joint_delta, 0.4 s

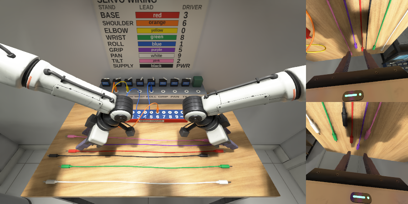R joints 98 27 -124 110 80 -104 -9, 394 -299 849, 2 -71 -71, 100 2 0, 50. L joints 105 17 -132 107 89 -95 -5, 391 270 848, 0 71 -71, -100 0 0, 50. Torso joints 334. Base. Head 0 46. Camera 151 0 1305, 70 0 -72, 0 -100 0

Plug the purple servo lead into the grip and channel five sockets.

R495497500494500502503477 L496498498497498501501478 B500500500
